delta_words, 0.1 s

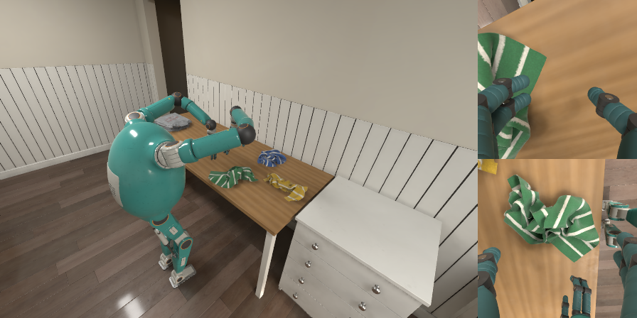R 4 603 1116, 1 100 0, -73 1 -68, 126, tips 0 -75 146, 12 74 147, -12 74 146. L -160 743 1249, 1 100 -1, -33 1 94, 66, tips 0 44 146, 12 -39 147, -12 -38 146. Base. Camera 1666, 2 52 85, 100 -5 0

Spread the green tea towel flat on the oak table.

R right 0t500500500i500499500m500499500 L right 6 down 34 near 20 ccw 9 close 14t500489500i500507500m500507500 B500500500
